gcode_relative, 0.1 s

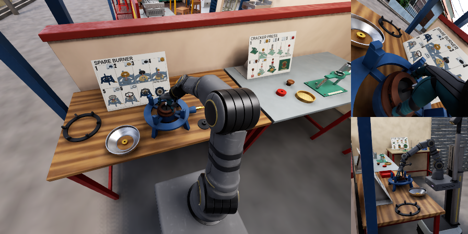R 516 50 926, 0 0 -100, 75 66 0, 76, tips 12 -4 104, 18 84 105, 3 84 105. Base. Camera 14 138 1456, 61 -17 -77, -27 -96 0

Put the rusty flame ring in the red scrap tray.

G91 G1 X0.4 Y-1.9 Z12.8 A-0.1 B-0.2 C-1.3 S61.3
